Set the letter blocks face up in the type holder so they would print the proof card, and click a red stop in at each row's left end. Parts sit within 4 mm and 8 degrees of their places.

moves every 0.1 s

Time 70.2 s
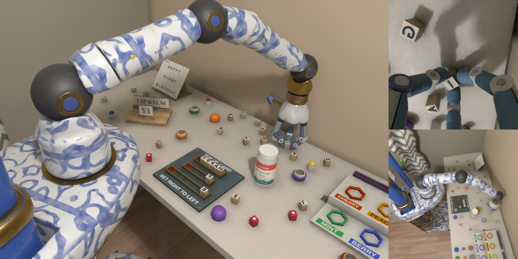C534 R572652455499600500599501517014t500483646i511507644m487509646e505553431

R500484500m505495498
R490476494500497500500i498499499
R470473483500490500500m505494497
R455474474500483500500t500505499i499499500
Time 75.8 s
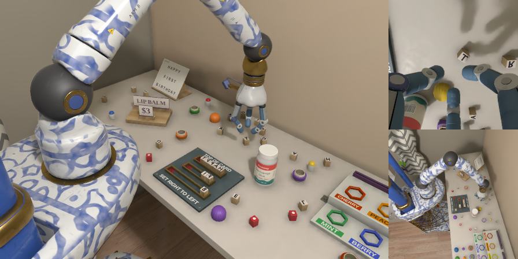C534 R541638457499600500596501528027t500478647i519511647m482511646e483522433

R536507540500532499500
R533508536501528498500
R528510531501520498500
R520510522501512499500
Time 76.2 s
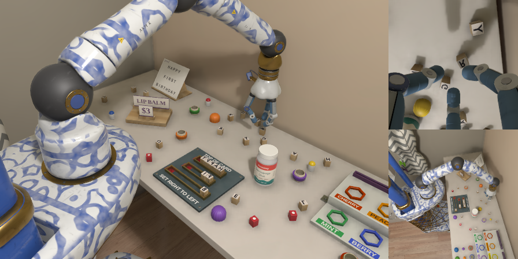C534 R554642472499600499600501492027t500478647i519511647m482511646e489539442

R513509513
R507505505
R502502501500500499500
hold
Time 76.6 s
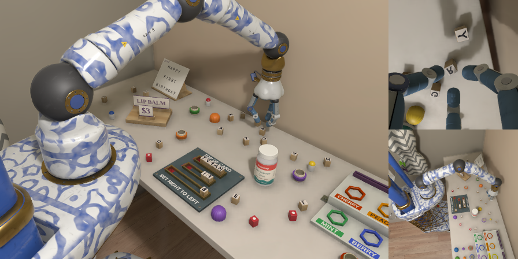C534 R556643475500600500599500490027t500478647i519511647m482511646e491545444

hold
hold
R500506500t500498500i502501500m498501500
R500512500
R500516499
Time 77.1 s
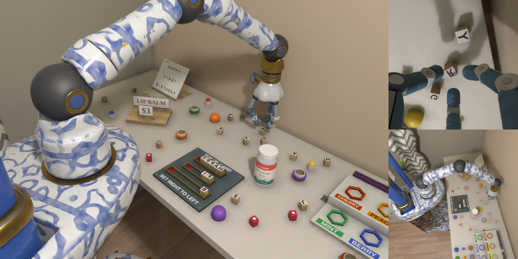C534 R556646475500600500599500490030t500477647i520511647m481512646e492546444

R500517499
R499514500
R500509500
R500504500
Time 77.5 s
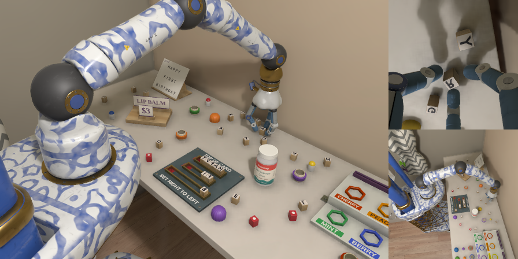C534 R556652475500600500599500490031t500476647i520512647m480512646e493549444

hold
hold
hold
R500498500500501500500t500506500i494497500m504497500
Rt500512500i490494500m509494500
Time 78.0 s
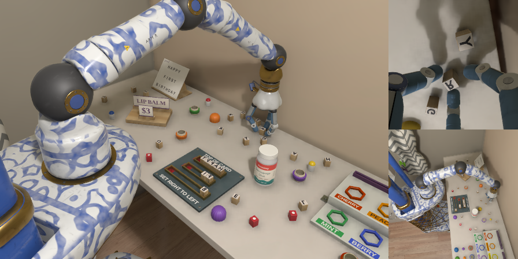C534 R556652475500600500599500490031t500476647i520512647m480512646e493549444

R499498500t500512500i489494500m510494500
Rt500506500i494497499m506496500
Rt500502498i498498498m503498498
Rt500505496i495497496m507494495
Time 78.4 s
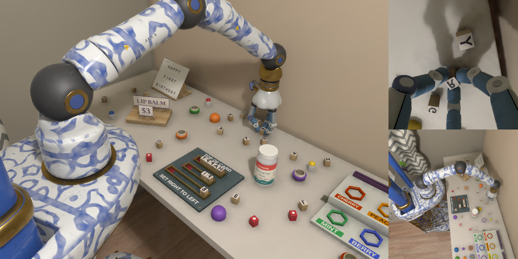C534 R556652475500600500599500489014t500485648i511507647m485510648e493549444

Rt500506496
hold
Rt500504498i498500499m504495497
R500498500
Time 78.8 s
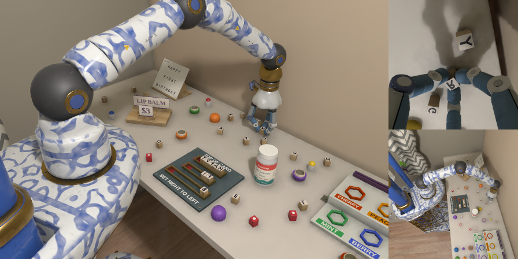C534 R556652475500600500599500489013t500485646i510506646m486509647e493549444

R500489500
R498480497500499500500
R484476483500492500500
R469476468500483500500
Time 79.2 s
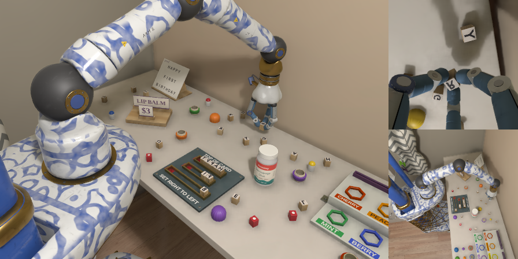C534 R553645472500600500600500494014t500485646i510506646m485509647e490541443

R460481459500473501500
R458488456499466501500t500505498i498499499m506493496
R457493456499464501500t500506498i497498499
R456495456499463501500m507493496
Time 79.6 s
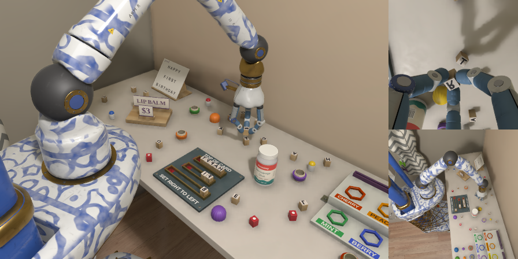C534 R535639454501600500592499539013t500485646i510506646m485509646e482520432

R456497455499463501500
R457499455499463502500
R456502455499463502500
R457504457500464501500
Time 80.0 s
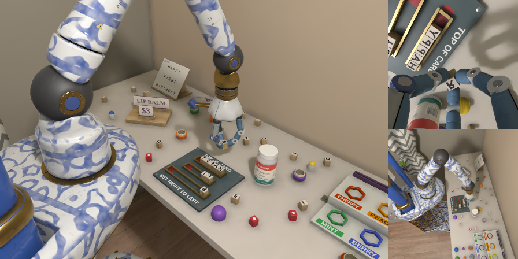C534 R516639434500600500558500581013t500485647i510506646m486509646e477508417

R462506461500471501500
R468508467499479501500
R478507478499488501500
R488505488
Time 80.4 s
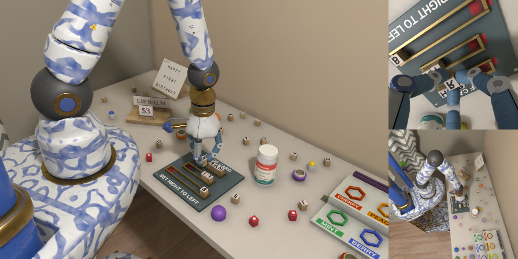C534 R503642420500600500528500596013t500485647i510506646m486509646e476504409

R495503495i498500500m505493497
Rt500505498i499500500m504494498
hold
Rm505495497
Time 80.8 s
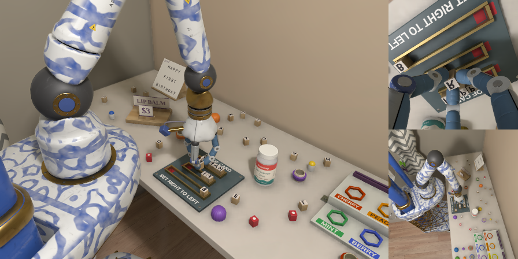C534 R501643419500600500528500596014t500485647i510507646m485509647e477504408

R500501500
R500506500
R499510500500499500500
R500512500
